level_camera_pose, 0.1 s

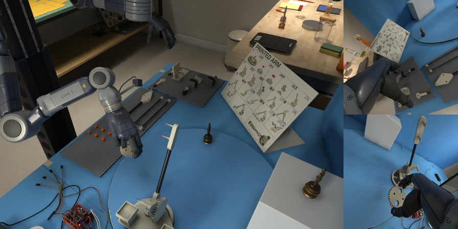R -137 648 605, 1 100 0, 54 -1 -84, 65, tips 15 4 124, 24 83 125, 6 86 125, -10 43 56, -22 42 51. L -62 564 1181, 0 100 0, -87 0 49, 96, tips 15 12 123, 21 -106 124, 4 -106 125, -13 -107 122, -28 -104 102. Base. Camera 816, 0 65 76, 100 1 0
R466662401501600500554499416065t500500500i500500500m500500500r500500500l500500500 L484641545500600500413500549096t500500500i500500500m500500500r500500500l500500500 B500500500

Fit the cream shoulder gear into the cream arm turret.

R466662401501600499554499416050t500508501i499492499m500500501 B504466499
